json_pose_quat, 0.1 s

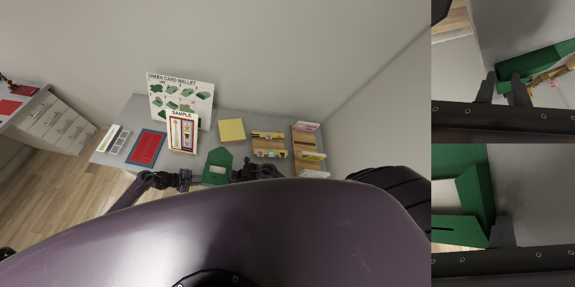R 279 -145 16, 10 24 -97, -37 -89 -26, 0. L 319 32 35, 0 -77 -64, 84 -34 42, 25. Base. Camera 116 -13 821, 46 -10 -88, -20 -98 0
{"right": {"position": [0.279, -0.145, 0.016], "rotation": [0.129, -0.972, 0.194, -0.025], "gripper": 0.000}, "left": {"position": [0.319, 0.032, 0.035], "rotation": [0.374, 0.794, 0.434, -0.202], "gripper": 0.025}, "base": [0.000, 0.000, 0.000]}

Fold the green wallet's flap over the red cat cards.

{"right": {"position": [0.281, -0.139, 0.015], "rotation": [0.128, -0.972, 0.194, -0.025]}, "left": {"position": [0.319, 0.031, 0.036], "rotation": [0.374, 0.795, 0.434, -0.201]}}
